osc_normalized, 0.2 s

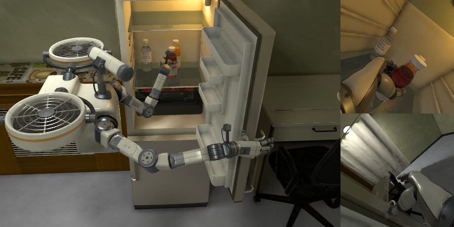R 701 -297 1192, 53 83 -18, 84 -53 0, 96, tips 15 -12 123, 21 106 124, 4 106 125, -13 107 122, -28 104 102. L 398 600 1116, 65 71 -27, 74 -68 1, 52, tips 15 -13 124, 21 -79 125, 4 -81 125, -12 -81 122, -27 -78 109. Camera 294 -1293 2011, 4 82 -57, 100 -5 0

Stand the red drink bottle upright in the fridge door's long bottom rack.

[0.000, 0.000, 0.000, 0.000, 0.000, 0.000, -1.00, 0.000, 0.000, 0.000, 0.000, 0.000, 0.000, 0.000, 0.000, 0.000, 0.000, 0.000, 0.000, 0.000, 0.000, 0.000, 0.007, -0.176, 0.010, 0.000, 0.000, 0.000, 0.22, 0.000, 0.000, 0.000, 0.000, 0.000, 0.000, 0.000, 0.000, 0.000, 0.000, 0.000, 0.000, 0.000, 0.000, 0.000]
